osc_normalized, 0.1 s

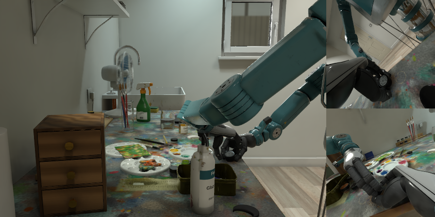R 445 63 772, -27 85 -45, 95 30 0, 13, tips 15 25 124, 16 65 125, 6 41 64. L 446 76 789, 7 -35 -93, 47 84 -28, 50, tips 15 -15 125, 22 -81 125, 7 -79 125. Camera -105 931 1122, 71 -69 -17, -70 -72 0

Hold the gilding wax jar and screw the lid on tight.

[0.000, 0.000, 0.000, 0.000, 0.000, 0.000, 0.99, 0.000, 0.000, 0.000, 0.000, 0.000, 0.000, 0.000, 0.000, 0.000, -0.002, 0.003, 0.005, -0.003, 0.026, 0.039, -0.12, 0.000, 0.000, 0.000, 0.000, 0.000, 0.000, 0.000, 0.000, 0.000]
